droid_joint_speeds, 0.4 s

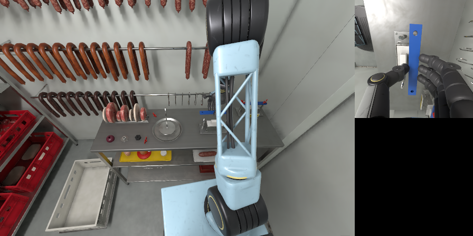R joints -7 30 -29 114 22 40 -28, 628 -174 164, 1 -1 -100, 99 -13 1, 20, tips 0 -23 175, 30 20 178, 0 20 178, -30 21 178. Torso joints 588. Camera 17 191 856, 64 -11 -76, -16 -99 0

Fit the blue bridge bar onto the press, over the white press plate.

[0.04, -0.08, 0.00, 0.17, -0.01, -0.10, -0.07, 0.96, 0.000, 0.000, 0.000, 0.000, 0.000, 0.000, 0.000, 0.000, 0.000, 0.000, 0.000, 0.000, 0.000]
